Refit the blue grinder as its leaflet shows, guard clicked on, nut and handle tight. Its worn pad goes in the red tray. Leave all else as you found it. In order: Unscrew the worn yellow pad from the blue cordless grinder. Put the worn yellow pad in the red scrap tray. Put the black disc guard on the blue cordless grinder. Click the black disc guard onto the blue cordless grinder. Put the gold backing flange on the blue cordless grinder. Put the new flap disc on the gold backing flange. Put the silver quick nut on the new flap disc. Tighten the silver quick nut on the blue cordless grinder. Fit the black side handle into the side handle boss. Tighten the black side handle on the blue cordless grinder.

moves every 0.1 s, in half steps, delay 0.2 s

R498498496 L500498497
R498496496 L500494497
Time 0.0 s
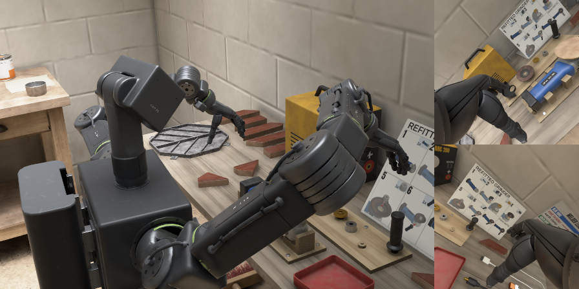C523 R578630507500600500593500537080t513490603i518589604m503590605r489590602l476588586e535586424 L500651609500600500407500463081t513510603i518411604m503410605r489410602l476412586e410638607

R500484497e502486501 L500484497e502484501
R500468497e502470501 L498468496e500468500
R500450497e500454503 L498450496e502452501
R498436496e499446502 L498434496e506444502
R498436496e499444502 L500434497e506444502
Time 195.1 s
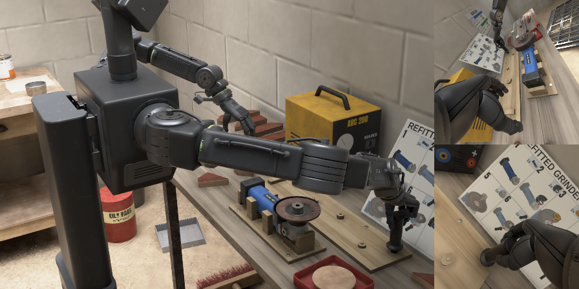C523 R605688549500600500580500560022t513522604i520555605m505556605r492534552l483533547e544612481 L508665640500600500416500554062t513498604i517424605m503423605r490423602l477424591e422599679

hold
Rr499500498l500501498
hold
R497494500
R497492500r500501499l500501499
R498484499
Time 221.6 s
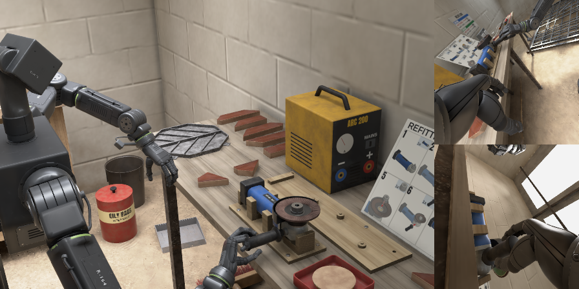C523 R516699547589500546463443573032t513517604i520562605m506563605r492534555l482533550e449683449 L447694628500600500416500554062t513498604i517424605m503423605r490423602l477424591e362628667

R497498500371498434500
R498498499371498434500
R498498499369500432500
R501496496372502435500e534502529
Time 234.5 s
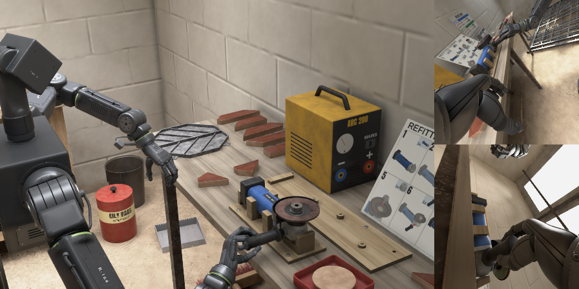C523 R516698548588500547474418551023t512523604i520558605m505558605r492535548l482535543e447691457 L447694629500600500416500554062t513498604i517424605m503423605r490423602l477424591e362628667

R498502499631502568500t502514496i499492498r499501499
R498500499631502568500e446560587
R498500499631502568500
R498500499631502568500
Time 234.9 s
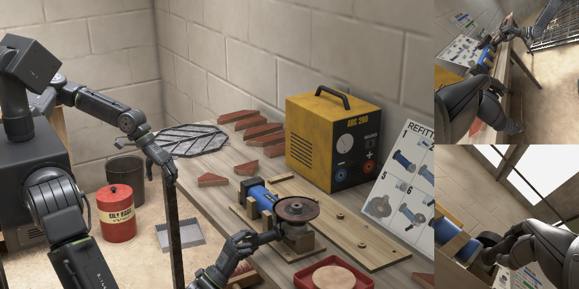C523 R516698548588500547510402483023t513523604i520558605m505558604r491535547l482535543e439703470 L447694629500600500416500554062t513498604i517424605m503423605r490423602l477424591e362628667

R498500499629502566500e441538581
R500500497629502566500
R500500497629502566500
R500500497628500568500e449520569
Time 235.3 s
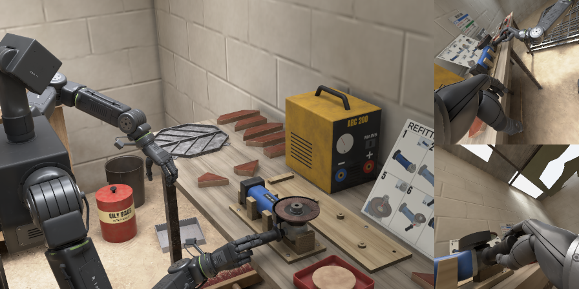C523 R516698548588500547539446425023t514523604i520558605m506558604r491536547l482535543e430709483 L447694629500600500416500554062t513498604i517424605m503423605r490423602l477424591e362628667

R500500497628500568500
R500500497628500568500
R500500497627500567500t500515496m499496499e469506559
R500500497615500559500
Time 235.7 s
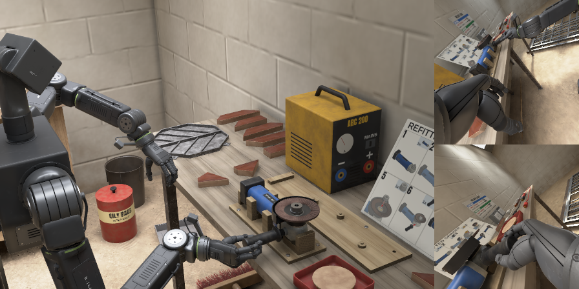C523 R516698548589500546545524414023t514522604i520557604m506557604r491536547l482535543e422712494 L447694629500600500416500554062t513498604i517424605m503423605r490423602l477424591e362628667

R500498497598500549500
R498498499565500533500
hold
hold
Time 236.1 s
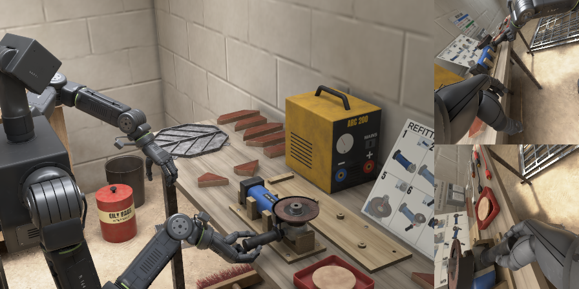C523 R516698548589500546528581448023t513522604i520557604m505557605r491536547l482535543e418712500 L447694629500600500416500554062t513498604i517424605m503423605r490423602l477424591e362628667

hold
hold
hold
Rt501508498i500497499m500497499
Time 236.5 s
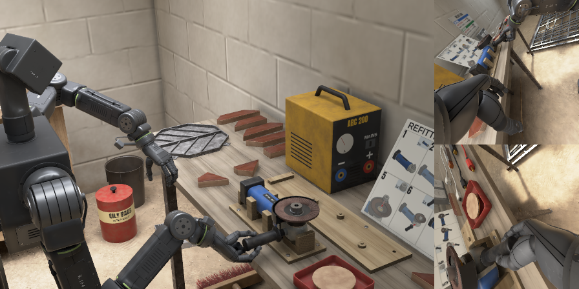C523 R516698548589500546523586455023t513522604i520557605m505557605r491536547l482535543e418712501 L447694629500600500416500554062t513498604i517424605m503423605r490423602l477424591e362628667

Rt500499500i500499500m500499500
R498500499495500497500i500501500m500501500
R500500497487500494500t500499500i500502500m500502500
R500500497470500484500t499499500i500503500m500503500
R500500497450500474500t499498500m500503500
R500500497423500460500i499500500
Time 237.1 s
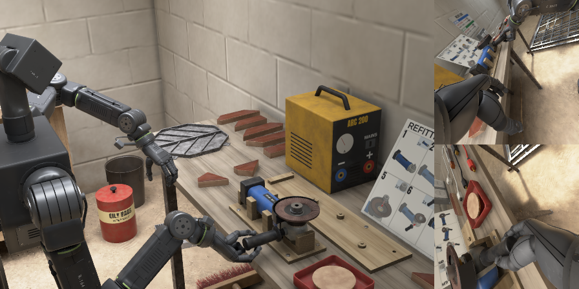C523 R516698548589500546525584452027t513519605i520559605m505559605r491536547l482535543e418712500 L447694629500600500416500554062t513498604i517424605m503423605r490423602l477424591e362628667

R498500499398500448500i500499500
R498500499383500437500i500499500e532494447
R497500500373500433500
R498498499372498432500t500499500i500501500r500500503l500500502
